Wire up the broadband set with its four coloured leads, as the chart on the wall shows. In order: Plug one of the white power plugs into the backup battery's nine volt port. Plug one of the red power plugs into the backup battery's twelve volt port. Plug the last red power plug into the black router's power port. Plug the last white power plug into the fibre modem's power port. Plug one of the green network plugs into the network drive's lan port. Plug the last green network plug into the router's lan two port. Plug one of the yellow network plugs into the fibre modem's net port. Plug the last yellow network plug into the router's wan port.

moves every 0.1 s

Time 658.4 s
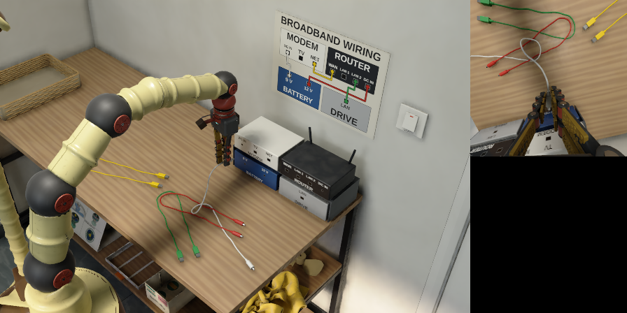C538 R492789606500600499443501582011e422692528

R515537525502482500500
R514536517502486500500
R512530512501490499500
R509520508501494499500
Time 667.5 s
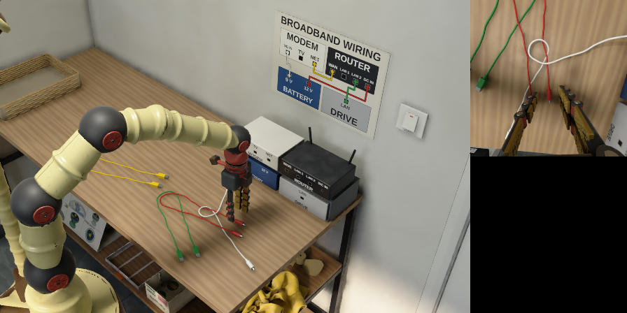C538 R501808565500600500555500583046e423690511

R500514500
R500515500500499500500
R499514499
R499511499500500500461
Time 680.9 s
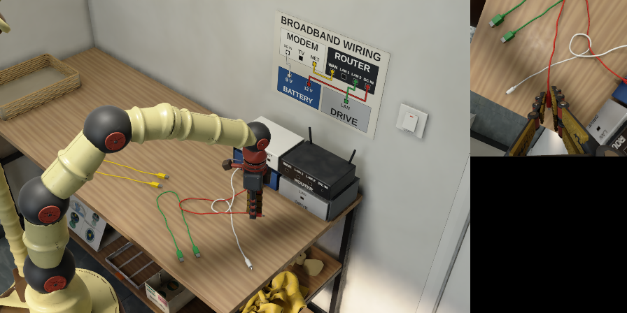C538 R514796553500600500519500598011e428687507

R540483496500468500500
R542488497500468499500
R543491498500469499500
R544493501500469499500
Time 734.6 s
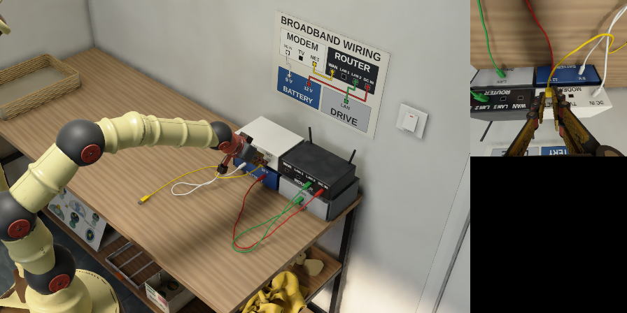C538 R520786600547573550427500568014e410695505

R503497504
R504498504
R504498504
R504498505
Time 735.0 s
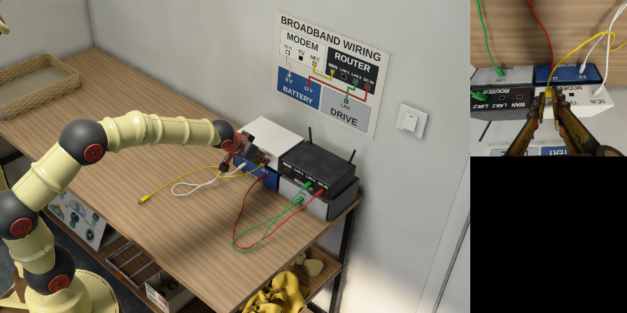C538 R522785602546573550427500568014e412695506

R505498506
R506498507
R506498506
R499498499501500499500
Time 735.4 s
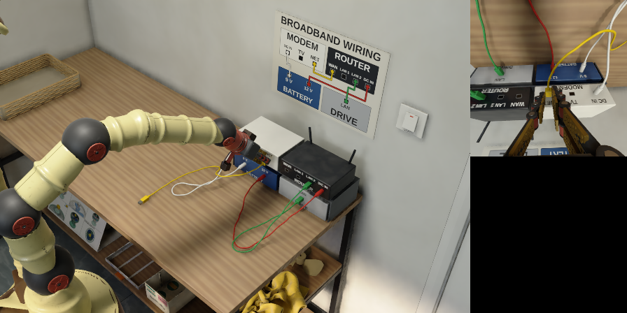C538 R522785602546574549427500568014e414696508

hold
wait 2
R499498499
hold
R498498498
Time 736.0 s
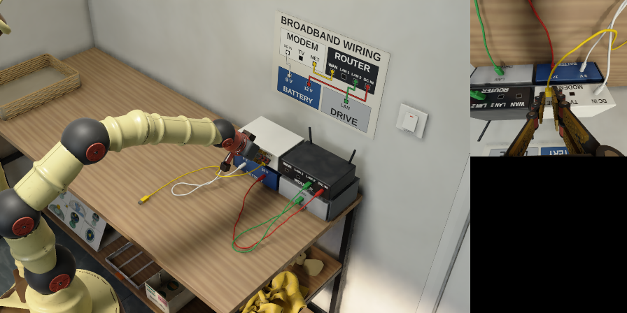C538 R522785603547573550427500569014e412695507

hold
R497498497
hold
R497498497500500500500
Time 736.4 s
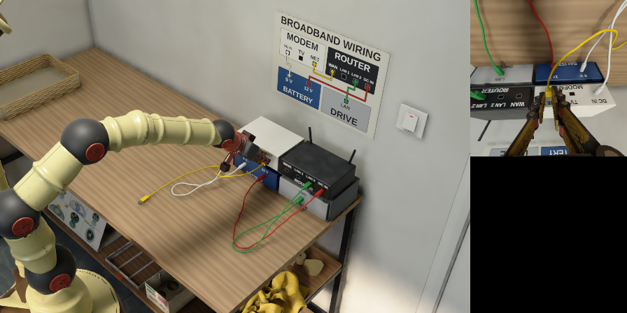C538 R522786602547573550427500569014e412695507

hold
hold
R499498498500500500500
hold
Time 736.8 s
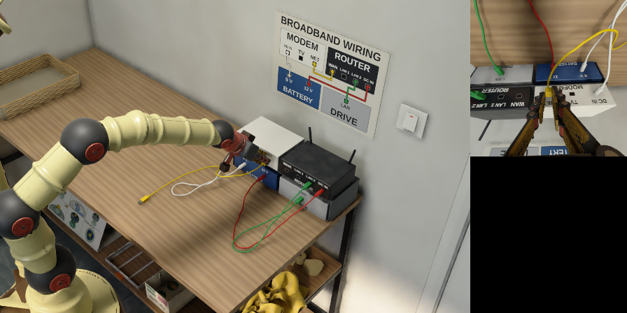C538 R522786602548572550428500569014e412695507

hold
hold
R500498499
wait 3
R500498499500500500514
R500498499500500500513
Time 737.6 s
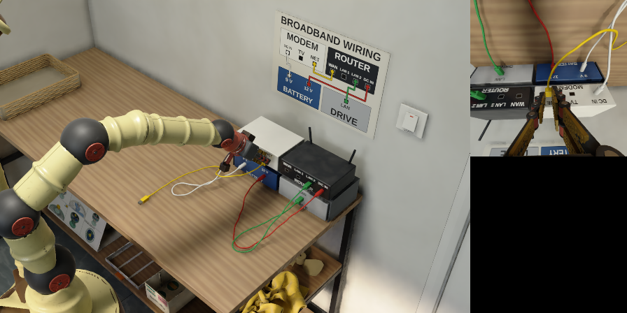C538 R522786603548573550428500569014e412695507

hold
hold
hold
R499499498
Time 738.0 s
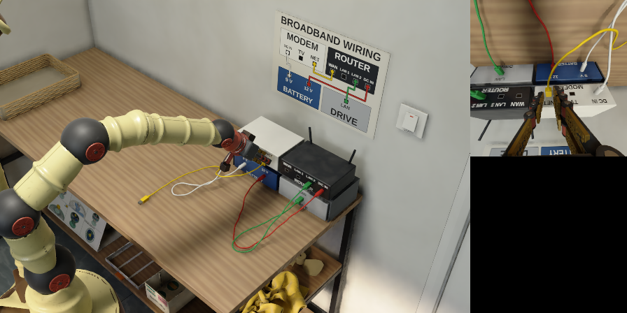C538 R522785603548573550428500569021e412695507

hold
hold
R499496498
R495489494500499501500
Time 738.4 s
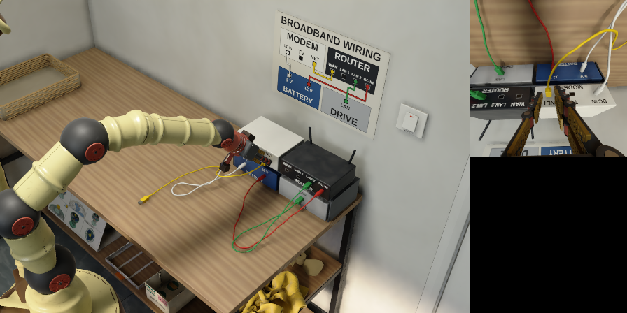C538 R522785602547573550427500569027e412695507

R490481489500497501500
R482472484499490501500
R473471483498481500503
R464478485498472498500
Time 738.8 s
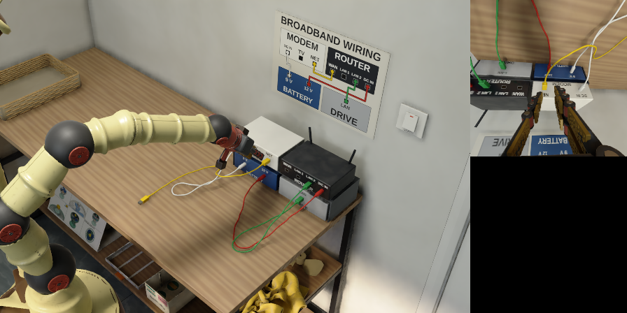C538 R513775596537574556416502554027e406693500

R457491489499467495510
R457499493499466491500
R458502494500466487516
R460503495500467483500
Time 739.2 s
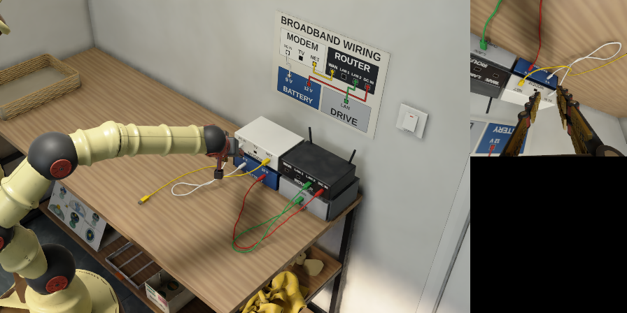C538 R496774593518570569402517509041e398695493

R462503495501469480509
R464502495501471477500
R465502495501473475500
R465503495500475474500
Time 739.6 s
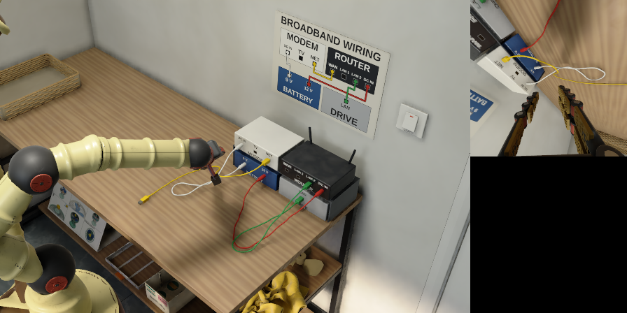C538 R481776592512564576418549472045e388701487

R466502496499476473500e475509485
R465502496497477471500
R464501496495478471500e474505482
R463501496492479472500e476501480
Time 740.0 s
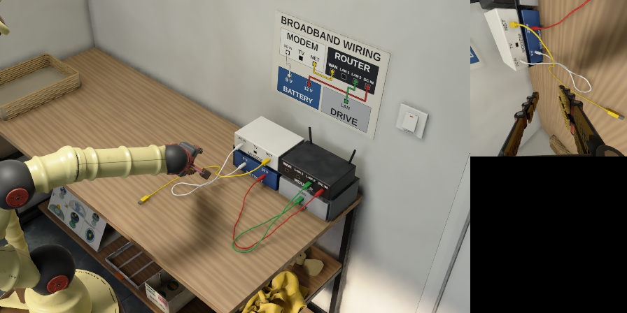C538 R466777591514563577458574447045e376704479

R462500496488479473500
R461501496485479476500
R461500497482479479500
R461501498479478482500
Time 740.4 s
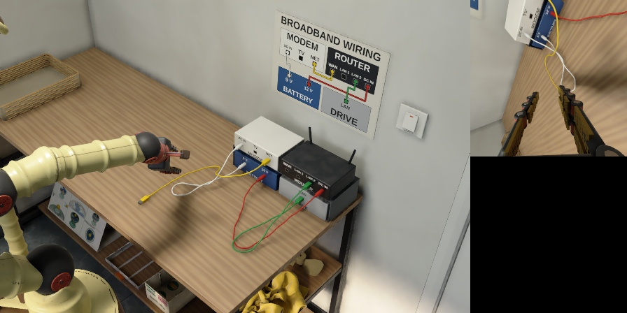C538 R452777590516572568498569427045e369703470

R463504498476477485500
R466509498475477488500
R469514499474476491500
R473520501473475495500
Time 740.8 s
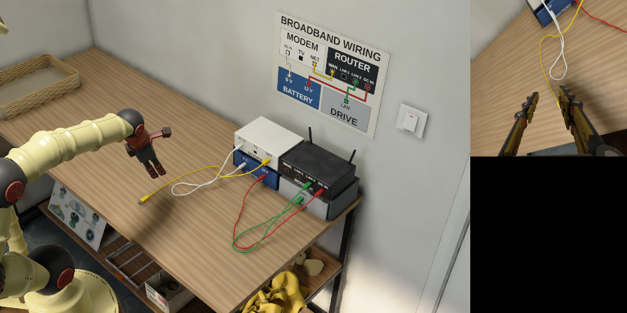C538 R435782590512591540541532415045e375697472

R478527502473475498500
R484533502475475500500
R487536501477475502500
R489535501482478502500
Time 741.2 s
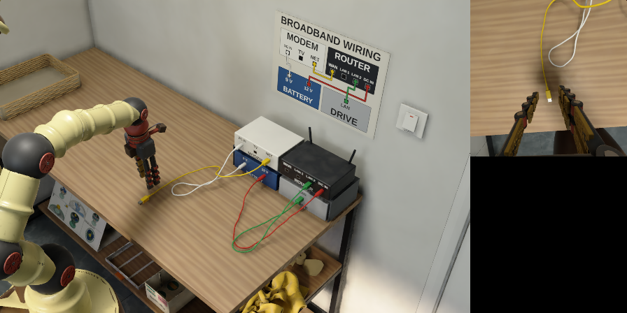C538 R429797591503600508570504429045e385694491

R491531500488483502500
R493523499494490502500
R496514498498496501500
R498507498500499500500
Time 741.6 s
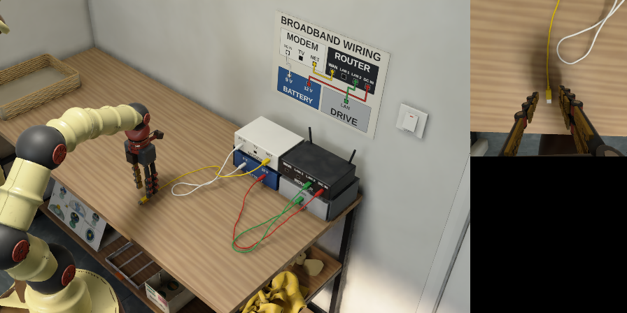C538 R426806591501600500579499439045e389696500

R499503499
hold
hold
hold
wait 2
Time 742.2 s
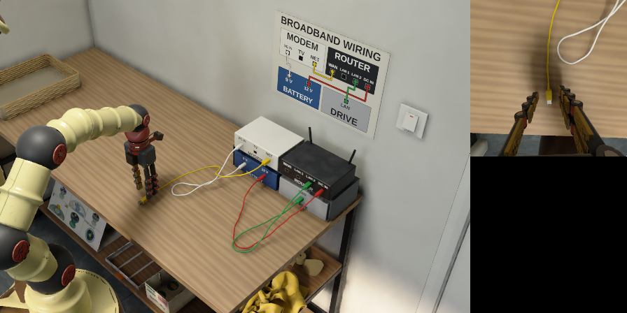C538 R426807591501600500579499439045e389697501

R500503499500499500479
R500507499
R500512499500500501500
R500514499
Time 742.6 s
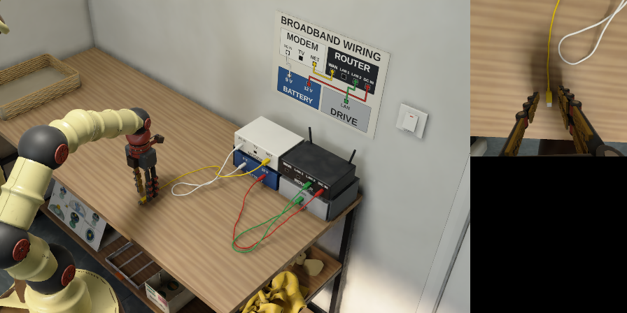C538 R426811591500600500579500439039e390697502

R500513499
R500509499500500500465
R500505499
R500502499
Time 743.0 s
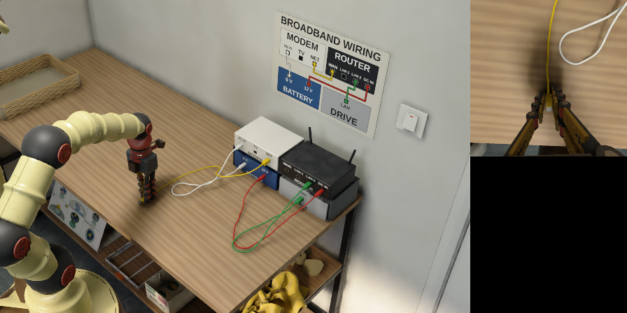C538 R427815591500600499579500439014e391699504

hold
hold
R501493499
R503484498501502500500
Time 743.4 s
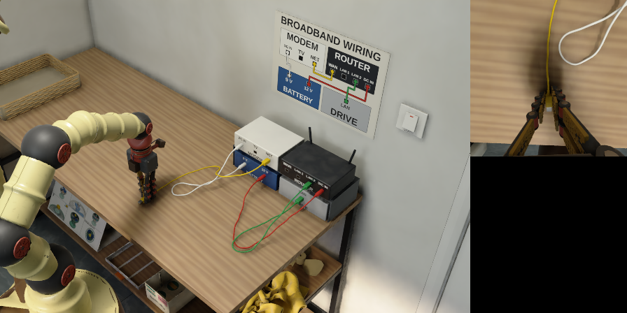C538 R427814591500600500579500439014e391698504

R506470497501509500500
R509461496500517500500
R513454497500523499500
R516455496499528500500
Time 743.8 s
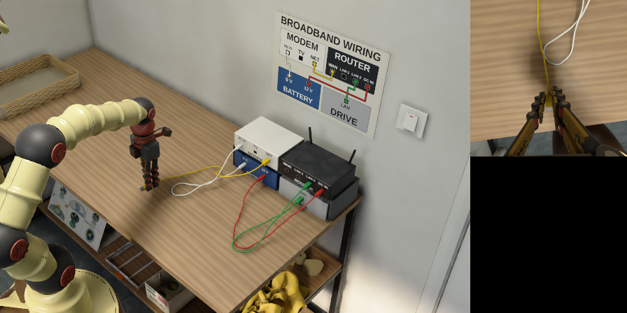C538 R431800590500600501564500424014e389694500

R523459494500531500500
R529466493500532500500e506496502
R534474492500533500500e508499505
R537482492499534500500e511501509
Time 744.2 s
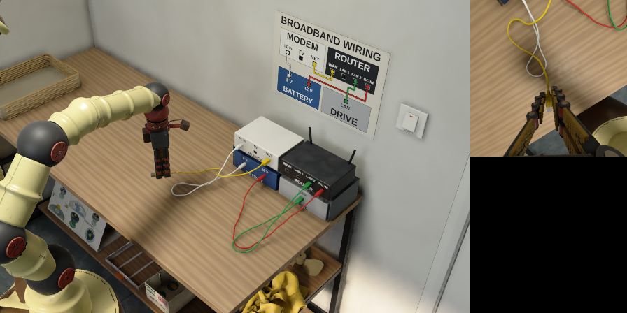C538 R444785588499600501517501401014e391692499

R539489492499534499500
R539494492500534499500
R538496492500535499500
R538496492500535499500
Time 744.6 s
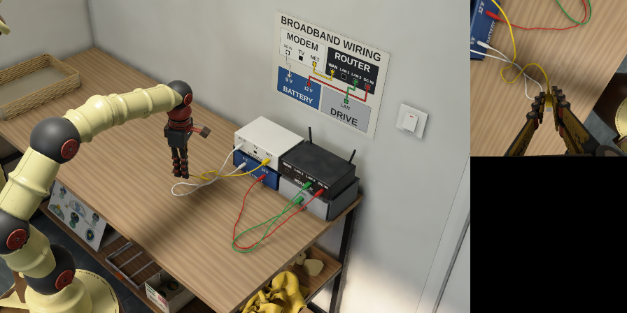C538 R461783585499600500467500406014e397692503

R538496491500535499500
R537496491500535499500
R537496492500535499500
R537496492500535499500
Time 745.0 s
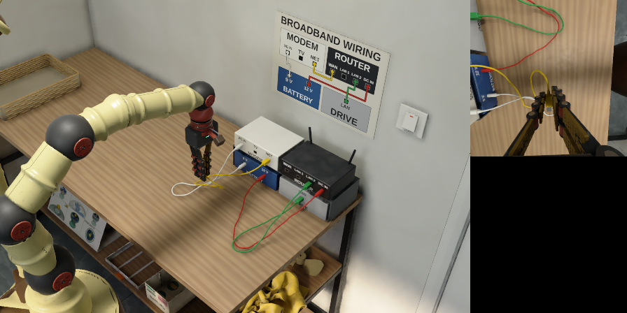C538 R475782583499600500429499430014e404693507

R537496492500534499500
R537496492500534499500e522509510
R538496492500535499500e524510510
R539496492500535499500e525509510
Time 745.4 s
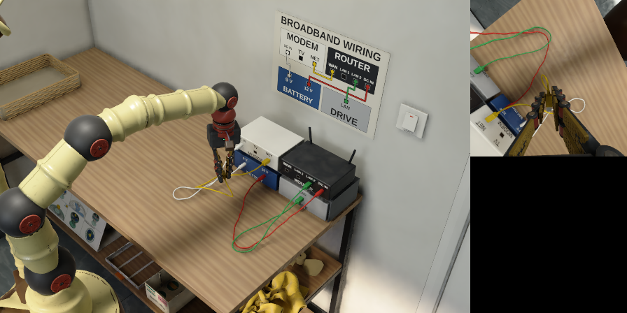C538 R494781580499600500402499479014e413696511

R540495492500534499500e527508510
R541496491500534499500e528511510
R542498493500533499500
R543500496500532499500
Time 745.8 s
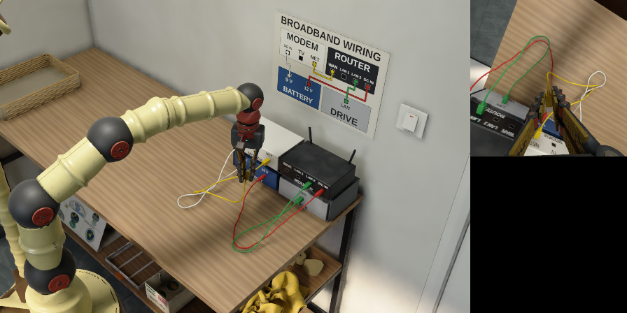C538 R511781577499600499404499528014e425700515

R544504502500531499500
R543508508501529499500
R536511513501524499500
R527512516500518499500
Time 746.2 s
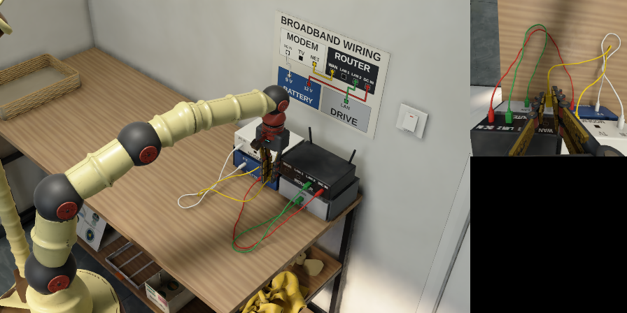C538 R528785581499600500422499563014e440708521

R517509514500511498500
R509505510
R504501504501501499500
R501499501
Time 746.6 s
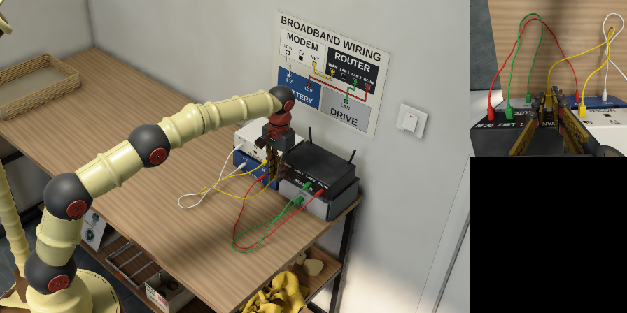C538 R532788585500600500427500568014e445713525

hold
hold
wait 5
R500498499
R502498501501501499500
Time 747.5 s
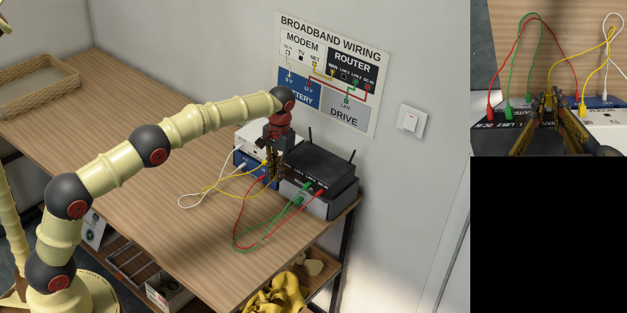C538 R532788586500600500427500568014e445713526

R503497502
R502497503
R502497503
R503498503
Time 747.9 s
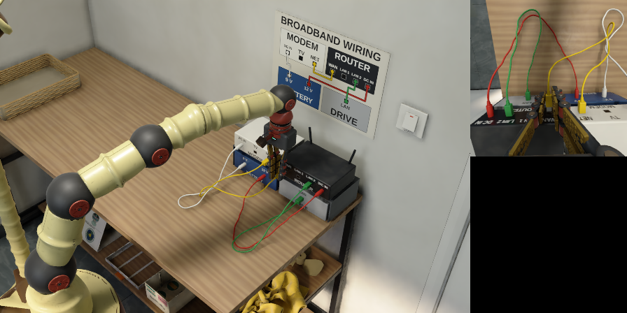C538 R534788587501600500427500569014e446714527

R504498503
R504499503
R503498503
R503498503
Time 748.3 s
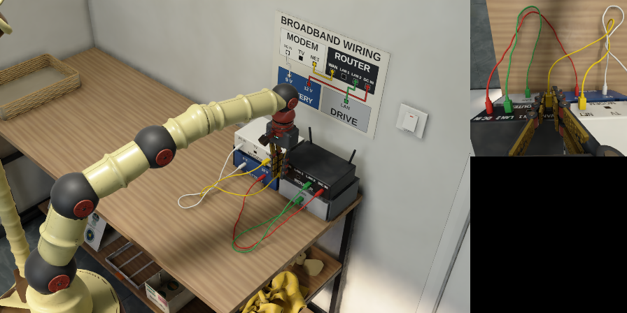C538 R535788589500600500427500568014e448716528

R504498503
R505498503
R505498504501500499500
R506498505
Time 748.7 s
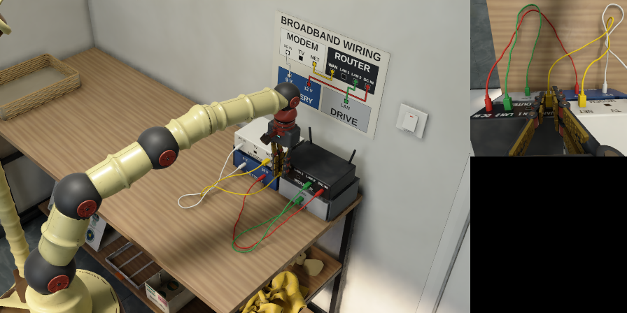C538 R536788590500600500427500568014e450718530

R506498506
R506497505
R500498499501500499500
hold
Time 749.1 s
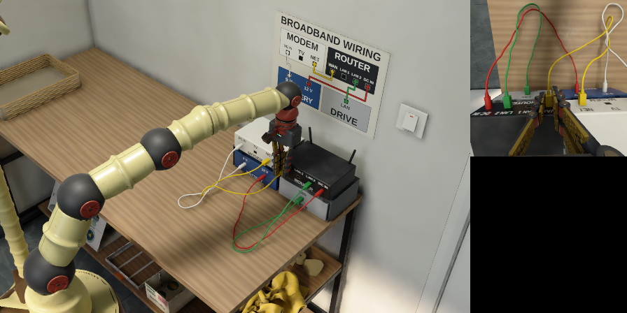C538 R537788591500600499427500568014e451719531

R499498499
hold
hold
hold
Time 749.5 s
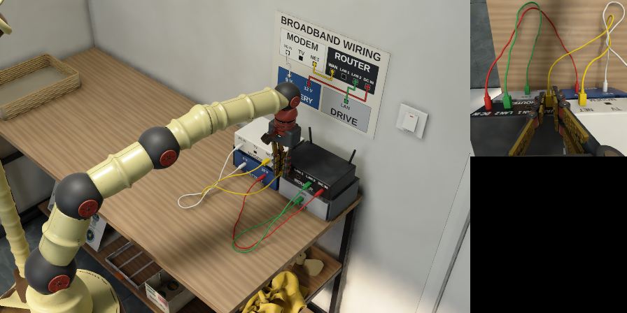C538 R537788591500600500427500568014e450718530

R499497499501500499500
R499497499501500499514
R499497499501500500513
hold
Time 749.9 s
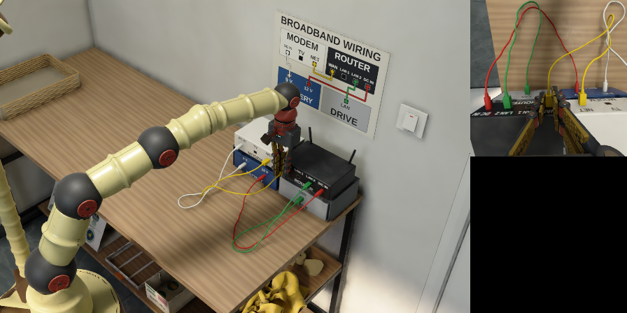C538 R537788591500600501427500568014e450717530

hold
hold
hold
hold
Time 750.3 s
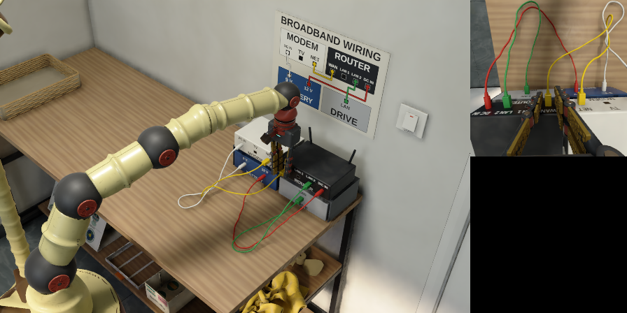C538 R537788591501600501427500568027e449717530

hold
R499497498
R497492496
R495484494501500499500
R491475490504500496504
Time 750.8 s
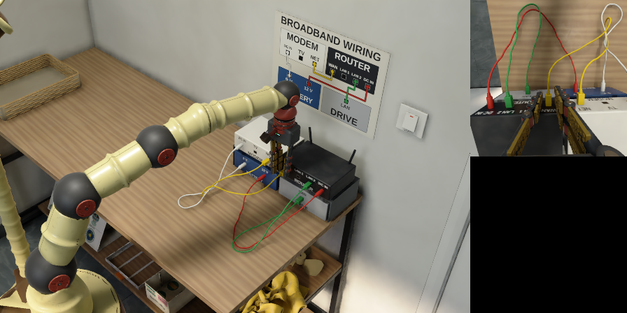C538 R537786590501600501427500568027e448715528

R487469486507500493540
R484469482510500490540
R482475481512500489540
R482481481513500489540
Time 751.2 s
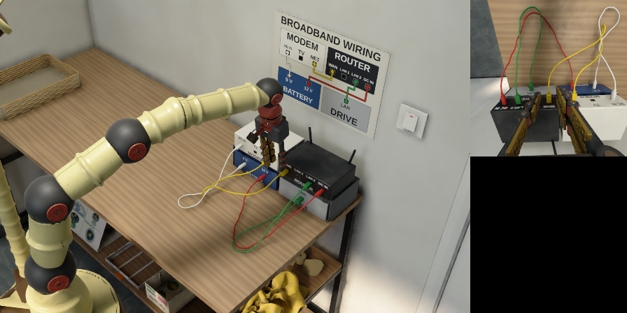C538 R530774584514598515427500568040e432701515

R481484479513500488540
R478488476514499487540
R474490473516499486540
R470491470517499485540
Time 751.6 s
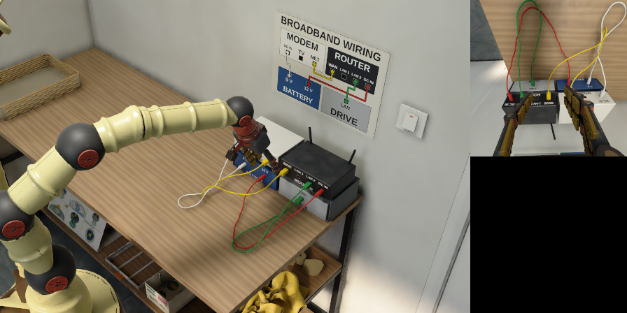C538 R523769576530590532427500568070e408694498

R469492468517500485540
R471493469514500487540
R476493473510500491540
R484495481505500495500
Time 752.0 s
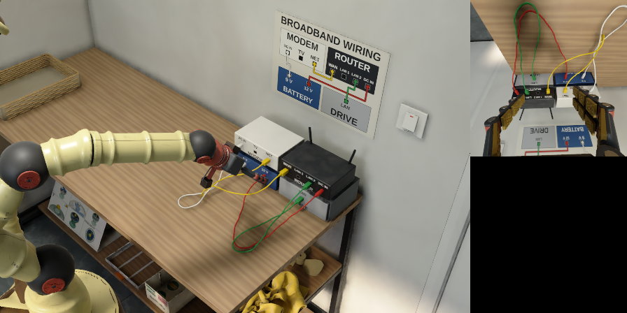C538 R510766562548571551427500568110e383696484

R491497489
R495498494
R497497497
R498497498
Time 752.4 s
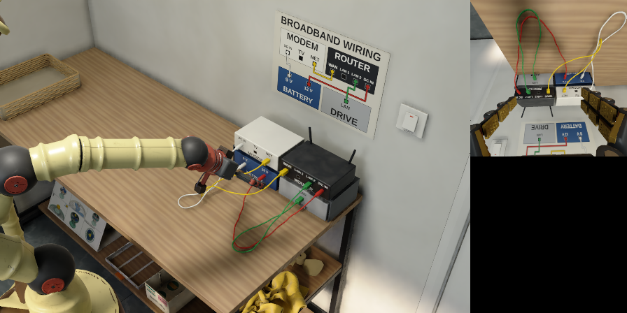C538 R507765559549570552427500568132e379697482

hold
hold
hold
hold
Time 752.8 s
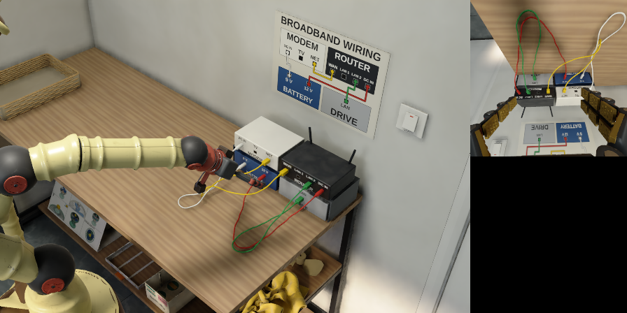C538 R507765559548570552427500568132e379696482

hold
hold
hold
hold
